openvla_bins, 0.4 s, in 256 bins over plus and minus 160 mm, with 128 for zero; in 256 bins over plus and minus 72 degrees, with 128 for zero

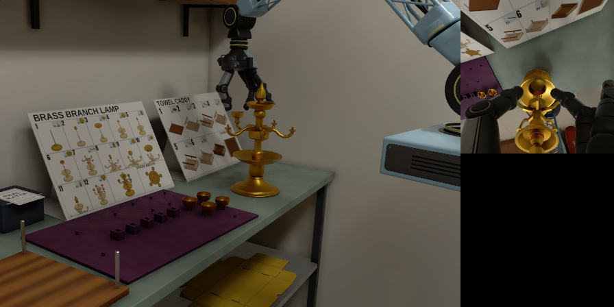R 25 -165 1627, -2 98 18, 79 -10 60, 53, tips 0 -39 175, 30 122 160, 0 37 178, -30 117 163. Camera 476, 5 -97 -23

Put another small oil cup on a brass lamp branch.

112 105 76 130 109 124 88 128 128 128 128 130 127 128 128 128 128 131 126
